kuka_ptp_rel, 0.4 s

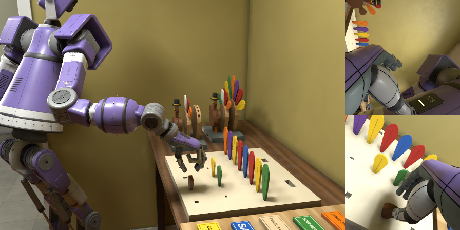R joints -34 22 72 90 71 -49 -22, 39 -673 105, 6 -5 -100, 70 -71 8, 25, tips 15 26 124, 24 67 126, 6 67 125, -10 40 66. L joints -13 22 -18 106 134 -88 5, 104 34 236, -57 -44 70, -57 82 5, 96, tips 15 12 123, 21 -106 124, 4 -106 125, -13 -107 122. Torso joints 481. Base. Camera -870 -1257 583, 78 56 -27, 58 -82 -3

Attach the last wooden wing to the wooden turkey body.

R: PTP_REL {A1 0.54, A2 -0.01, A3 -0.53, A4 -0.91, A5 0.06, A6 0.55, A7 -0.81}
R: GRIP(25.3)
